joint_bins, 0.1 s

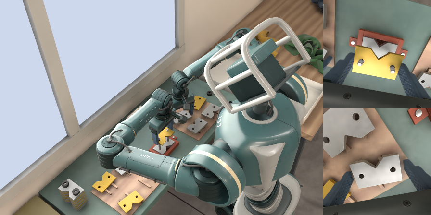R joints 92 40 -111 104 -94 70 -92, 438 -171 27, 0 0 -100, 40 92 0, 95. L joints 87 18 -94 104 -97 83 -93, 399 1 90, 5 -4 -100, 0 100 -4, 82. Torso joints 415. Base. Camera -247 761 1220, 46 -54 -70, -79 -62 -4

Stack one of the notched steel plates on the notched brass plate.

128 128 128 128 128 128 128 220 125 126 125 124 127 127 126 168 128 128 128 128
